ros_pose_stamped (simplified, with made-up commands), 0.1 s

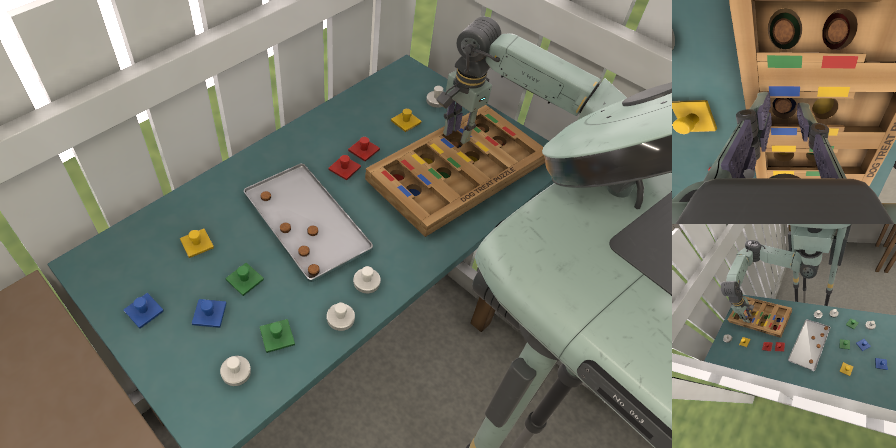R 628 -287 59, 0 -1 -100, -100 2 0, 32. Base. Camera -24 569 996, 50 -38 -78, -61 -80 0
pose: {position: {x: 0.6281, y: -0.2868, z: 0.0591}, orientation: {x: 0.701, y: -0.713, z: 0.003, w: 0.001}}
gripper: {position: 0.0320}
base: {forward: 0.0000, left: 0.0000, turn_left: 0.000}

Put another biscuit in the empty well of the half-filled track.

pose: {position: {x: 0.6279, y: -0.2808, z: 0.0626}, orientation: {x: 0.701, y: -0.713, z: 0.003, w: 0.001}}
base: {forward: -0.0001, left: 0.0000, turn_left: 0.000}
